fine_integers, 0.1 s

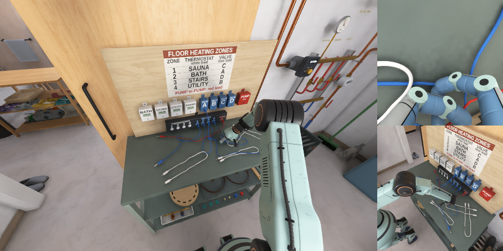R 557 -208 2, 27 35 -90, 55 71 45, 9, tips 0 27 100, 5 -1 131, -6 0 131. Base. Camera 53 187 685, 72 -21 -66, -28 -96 0
55746,-20777,189,9423,27682,6507,948,0,2741,10007,510,-108,13080,-558,-38,13125,0,0,0

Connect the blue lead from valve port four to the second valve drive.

54675,-22144,135,9446,27691,6518,1268,0,2839,10153,-685,-382,12285,644,-329,12327,-6,-2,0
